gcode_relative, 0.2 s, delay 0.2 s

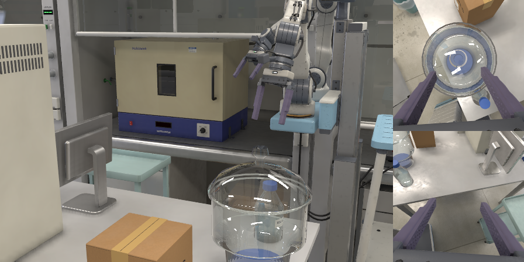R 559 4 1323, 26 70 -66, 95 -32 2, 80. L 260 686 1300, 11 32 -94, 95 -32 1, 80. Camera -64 1913 1583, 40 -88 -25, -91 -41 -1

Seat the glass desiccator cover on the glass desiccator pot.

M2
